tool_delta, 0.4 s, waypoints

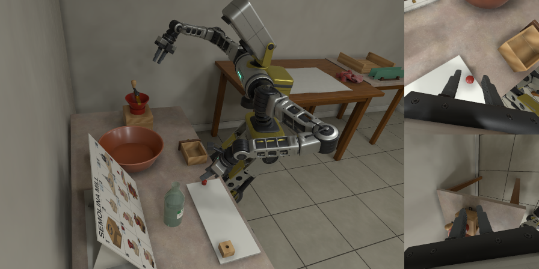R -179 612 1551, -43 86 -29, 71 52 47, 22. L 110 788 858, -50 84 23, 42 0 91, 44. Base. Camera 856, 7 57 82, 99 -12 0

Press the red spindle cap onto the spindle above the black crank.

R500500500 L497501506500500500500 B500500500
